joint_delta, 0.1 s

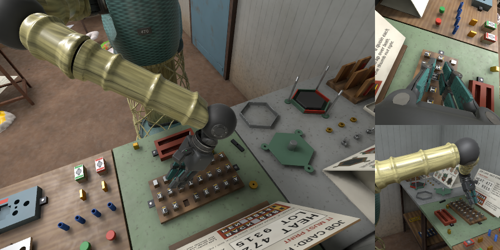R joints 105 6 57 82 93 91 -29, 808 8 970, 11 -55 -83, -98 -18 -2, 19. Torso joints 714. Base. Camera 1083 16 1529, -64 9 -76, 22 97 -6

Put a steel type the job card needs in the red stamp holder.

R516524504583505508554489 B500500500
